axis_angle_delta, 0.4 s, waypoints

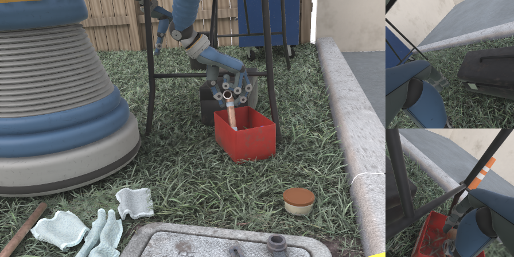R 583 -281 181, 4 1 -100, 90 -43 3, 19, tips 24 53 196, 41 95 199, 12 102 198, -18 69 90. L 654 289 312, 0 0 -100, -100 0 0, 154, tips 26 17 196, 37 -167 198, 7 -168 200, -22 -169 194. Camera -121 -1336 561, 43 83 -35, 87 -49 -8

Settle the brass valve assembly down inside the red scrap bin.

right position: 2.4 2.4 -2.3; rotation: 0.83 -0.47 -0.30 13.5; gripper: 0.4; thumb: 0.5 2.8 -1.0; index: -0.1 -1.2 -0.5; middle: -0.2 -1.6 -0.6; ring: 0.0 0.0 0.0
left position: 0.0 0.0 0.0
